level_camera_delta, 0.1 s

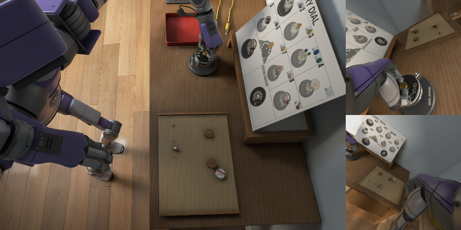R -188 530 136, 0 100 0, 100 0 -5, 96, tips 15 -12 123, 21 106 124, 4 106 125, -13 107 122. L 149 804 614, 0 100 0, -50 0 86, 7, tips 19 -31 107, 18 -62 108, 6 -43 64, -10 -42 57. Base. Camera 1732, 2 92 40, 100 -2 0

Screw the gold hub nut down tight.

R500500500t500500500 L500501499500507500493t499489495i502513494m500499499r499499499 B500500500
